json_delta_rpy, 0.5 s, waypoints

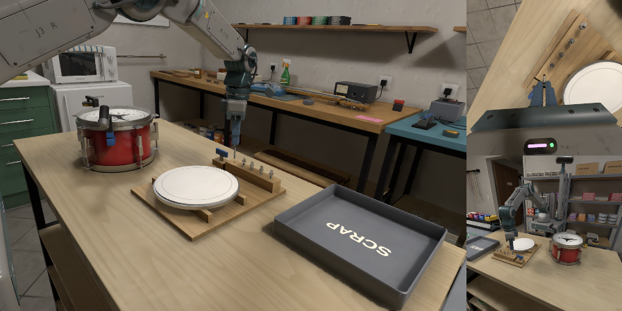R 715 105 113, 0 0 -100, -70 -71 0, 5. Base. Camera 198 -491 381, 60 70 -37, 77 -63 6

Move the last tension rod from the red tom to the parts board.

{"arm": {"position": {"x": -0.2, "y": 1.2, "z": -15.9}, "rotation": {"roll": 0.4, "pitch": 0.2, "yaw": 0.4}, "grip": 0.00}, "base": {"forward": 0.2, "left": 0.1, "turn_left": 0.0}}
